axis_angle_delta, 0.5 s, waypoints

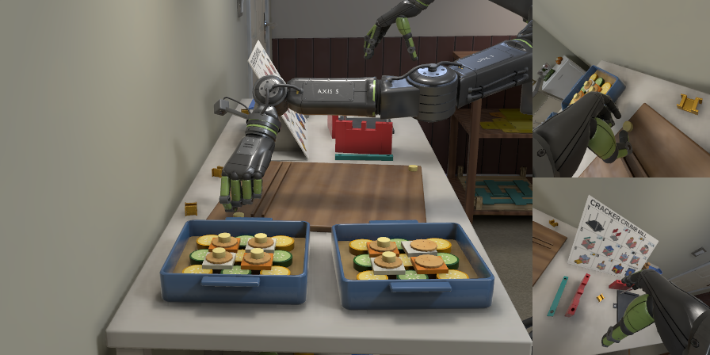R 421 71 1117, 0 0 -100, 100 0 0, 96, tips 15 -12 123, 21 106 124, 4 106 125, -13 107 122, -28 104 102. L 499 696 913, 1 0 -100, 1 -100 0, 13, tips 18 -27 107, 18 -67 108, 6 -43 74, -10 -41 66, -22 -39 60. Base. Camera -110 1729 1367, 45 -84 -31, -88 -47 -2

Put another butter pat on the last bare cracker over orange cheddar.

right position: 0.0 0.0 0.0; rotation: 0.66 -0.75 0.06 0.1; thumb: 0.0 0.0 0.0
left position: 0.0 0.0 -2.2; gripper: 0.6; thumb: 0.0 -0.5 0.0; index: 0.0 0.6 0.0; middle: 0.0 0.0 0.0; ring: 0.0 0.0 0.0; little: 0.1 -0.1 -0.1
base: 0.0 0.1 0.0
